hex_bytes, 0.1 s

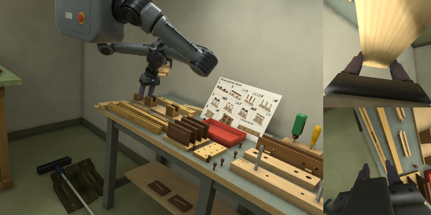R -33 455 1414, -15 97 21, 82 0 57, 46. L 67 370 1838, 14 77 62, -99 8 13, 70. Base. Camera 1452, 4 34 94, 99 -12 0

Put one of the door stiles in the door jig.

8008008008008008008228008008008008008005D78018008A0
